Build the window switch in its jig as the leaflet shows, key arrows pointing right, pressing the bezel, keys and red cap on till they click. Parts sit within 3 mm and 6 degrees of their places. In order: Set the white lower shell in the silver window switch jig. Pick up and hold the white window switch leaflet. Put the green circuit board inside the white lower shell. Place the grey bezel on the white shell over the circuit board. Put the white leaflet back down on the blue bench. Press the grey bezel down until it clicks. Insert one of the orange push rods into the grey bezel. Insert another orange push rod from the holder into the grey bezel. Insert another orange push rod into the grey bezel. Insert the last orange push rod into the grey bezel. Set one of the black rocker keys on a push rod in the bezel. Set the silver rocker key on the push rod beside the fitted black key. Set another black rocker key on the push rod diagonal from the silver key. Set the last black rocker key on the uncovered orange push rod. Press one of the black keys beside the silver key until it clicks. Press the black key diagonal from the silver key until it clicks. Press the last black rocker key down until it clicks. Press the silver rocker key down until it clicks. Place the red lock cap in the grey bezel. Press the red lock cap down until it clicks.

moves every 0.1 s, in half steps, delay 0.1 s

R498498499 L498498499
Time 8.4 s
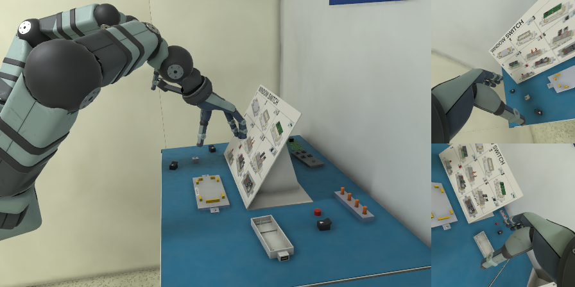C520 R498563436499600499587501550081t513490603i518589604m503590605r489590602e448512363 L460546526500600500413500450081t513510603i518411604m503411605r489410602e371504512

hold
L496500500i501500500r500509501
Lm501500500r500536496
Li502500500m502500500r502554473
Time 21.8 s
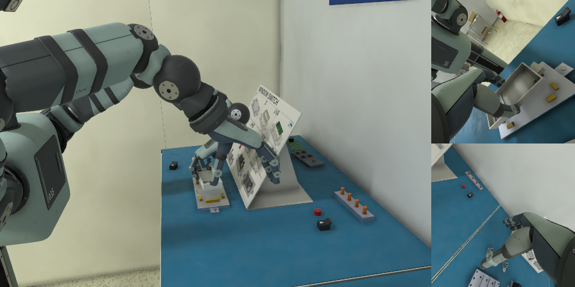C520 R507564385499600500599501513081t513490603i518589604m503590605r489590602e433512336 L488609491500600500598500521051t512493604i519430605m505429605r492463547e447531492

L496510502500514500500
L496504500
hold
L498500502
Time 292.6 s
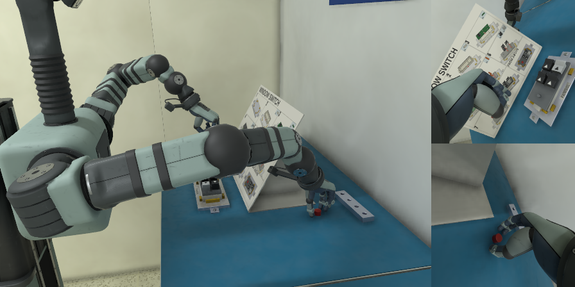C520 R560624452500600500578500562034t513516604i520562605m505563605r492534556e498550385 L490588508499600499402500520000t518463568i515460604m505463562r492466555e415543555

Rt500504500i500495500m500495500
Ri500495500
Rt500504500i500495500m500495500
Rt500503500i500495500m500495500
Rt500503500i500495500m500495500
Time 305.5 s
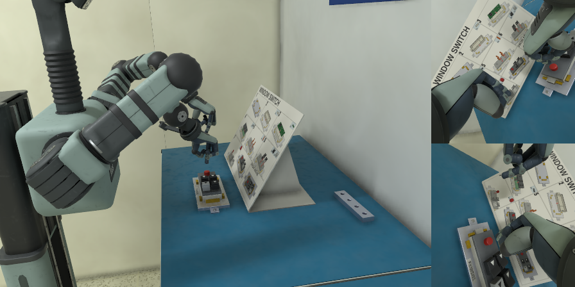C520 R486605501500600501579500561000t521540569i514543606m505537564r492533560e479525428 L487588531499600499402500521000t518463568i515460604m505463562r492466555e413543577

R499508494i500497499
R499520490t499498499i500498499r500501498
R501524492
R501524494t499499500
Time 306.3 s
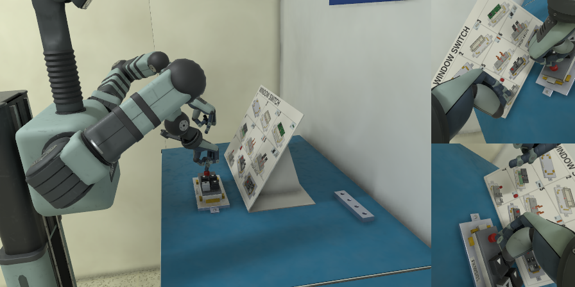C520 R487611500500600502579499561000t518537568i515538603m505536562r491534556e481528429 L487588531499600499402500521000t518463568i515460604m505463562r492466555e413542577

R497522496
R495522495i499504502
hold
Ri499506502
hold
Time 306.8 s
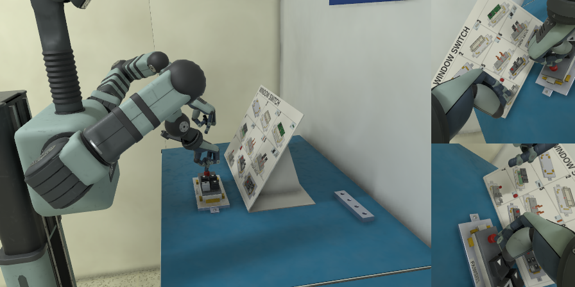C520 R487611500500600502580498561000t518537568i515536603m505536562r491534556e481529429 L487588531499600499402500521000t518463568i515460604m505463562r492466555e413543577

hold
Ri499509503
R495514495i498509503 L500498504
R495498495i498510503 L498498516
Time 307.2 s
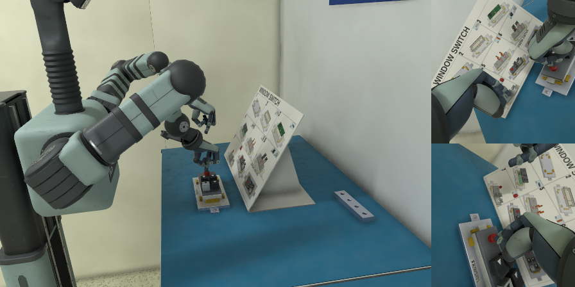C520 R487611500500600502580498561000t518537568i515536603m505536562r491534556e481529429 L487588531499600499402500521000t518463568i515460604m505463562r492466555e413543577

R494470497i499508502 L496498532
R498434498i499507502e488468484 L492498545
R496406498i500499500e483458476 L488496549502500498500
R495396495i500498499e475454475 L489496543
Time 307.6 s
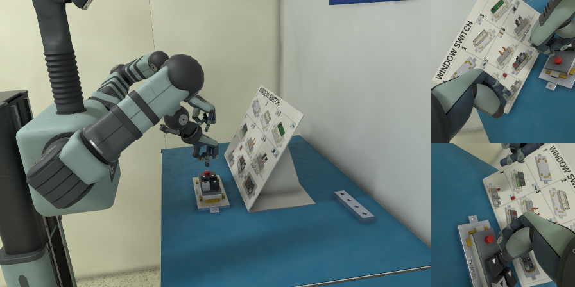C520 R487604500499600501579500561000t518537568i514543605m505536562r491534556e479525427 L487588538499600498402500521000t518463568i515460604m505463562r492466555e410547579

R493398495e470454478 L492498535
R489404495 L497498526
R478420495498500500500e457450489 L498500516
R463444493e454456496 L497500506
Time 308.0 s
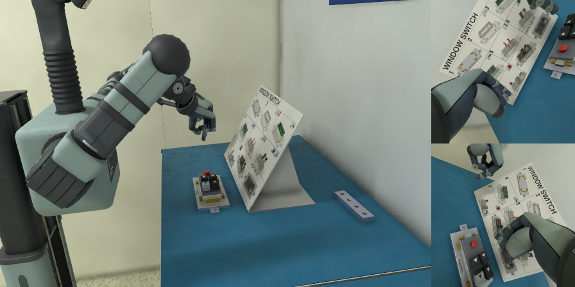C520 R485582500500600501579500561000t518537568i514541604m505536562r491534556e473514421 L485588546500600499402500521000t518463568i515460604m505463562r492466555e406553580

R455466492496500500500
R463482491
R477492493
hold
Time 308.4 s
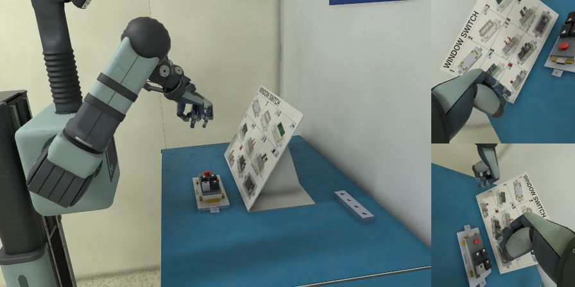C520 R477574498500600498579501561000t518537568i514541604m505536562r491534556e465507420 L485588547500600499402500521000t518463568i515460604m505463562r492466555e406554580

hold
hold
hold
hold
hold
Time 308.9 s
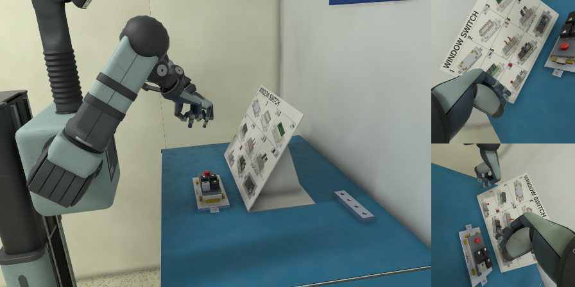C520 R477574498500600498579501561000t518537568i514541604m505536562r491534556e465507420 L485588547500600499402500521000t518463568i515460604m505463562r492466555e406554580

Lt500499505i499494502m500500502r500500501
Lt499505522i499479504m500498516r500501510
Lt497525535i500463502m499480535r499496529
Lt496541530i502460498m498461538r498468544
Lt496542515i504470496m499451526r497445536
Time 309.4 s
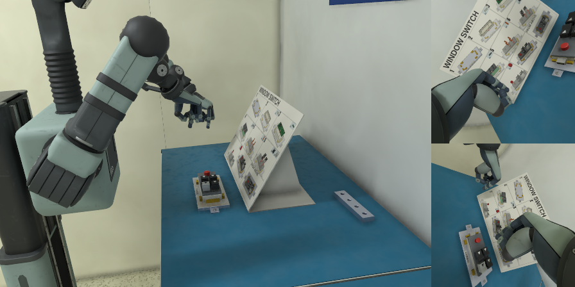C520 R477574498500600498579501561000t518537568i514541604m505536562r491534556e465507420 L485588547500600499402500521018t516474596i514433608m504455589r491467575e406554580

Lm500470509r499449517
Lt499513498m500481500r500476502
Li501499500m500492499r500489498
Lr500495499
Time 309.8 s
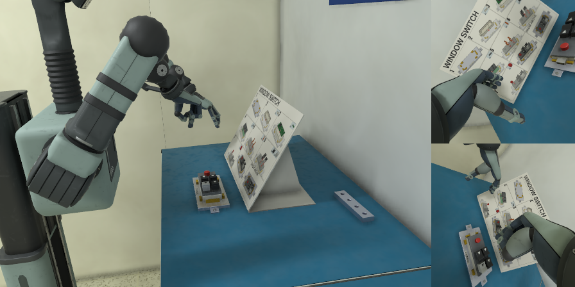C520 R477574498500600498579501561000t518537568i514541604m505536562r491534556e465507420 L485588547500600499402500521081t512509603i517411604m503414605r489415603e406554580

hold
Ri500498500
Rt499500509i499508502m500500505r500499502
Rt497489528i500526504m499506522r500499515
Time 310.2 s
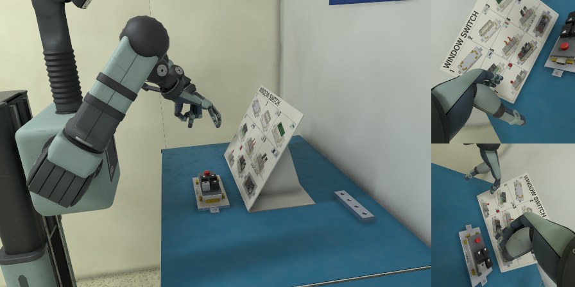C520 R477574498500600498579501561000t518537569i514541605m505536563r491534556e465507420 L485588547500600499402500521081t512510603i518411604m503410605r489410602e406554580

Rt495467535i500541501m498527538r499514537
Rt496457526i502540497m498547536r498541544
Rt497462511i504525496m498542521r498552530
Rt499478500m501530505r499542511
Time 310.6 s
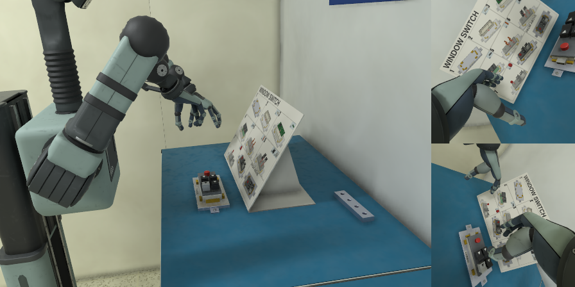C520 R477574498500600498579501561068t513499605i515584606m502576605r490566603e465507420 L485588547500600499402500521081t512510603i518411604m503410605r489410602e406554580

Rm501514500r500522499
Rr500510499
hold
hold
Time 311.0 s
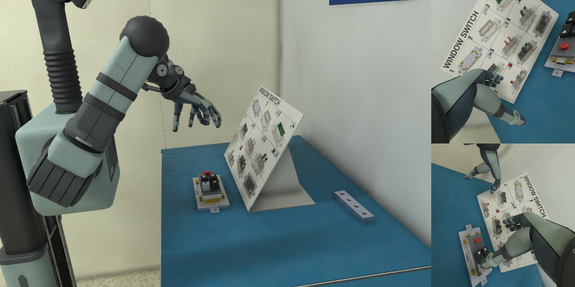C520 R477574498500600498579501561081t513490603i518589604m503589605r489590602e465507420 L485588547500600499402500521081t512510603i518411604m503410605r489410602e406554580

hold
hold
hold
hold
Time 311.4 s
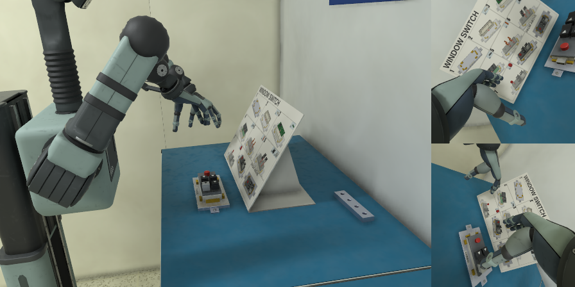C520 R477574498500600498579501561081t513490603i518589604m503589605r489590603e465507420 L485588547500600499402500521081t512510603i518411604m503410605r489410602e406554580

hold
hold
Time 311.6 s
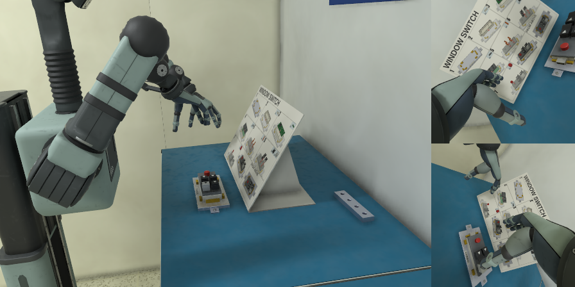C520 R477574498500600498579501561081t513490603i518589604m503589605r489590603e465507420 L485588547500600499402500521081t512510603i518411604m503410605r489410602e406554580

hold
hold
hold
hold
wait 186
done
